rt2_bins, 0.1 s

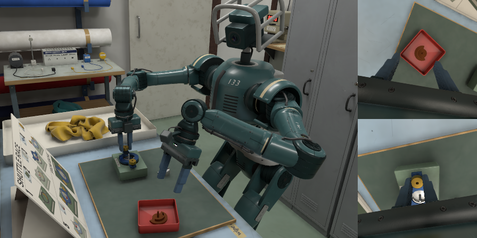R 492 -81 79, 0 1 -100, -100 1 0, 21. L 495 289 152, 36 5 -93, 14 -99 0, 70. Base. Camera 848 957 659, -45 -80 -39, -88 48 3

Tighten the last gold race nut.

0 128 128 128 128 128 146 182 128 128 128 128 128 128 92 128 128 128
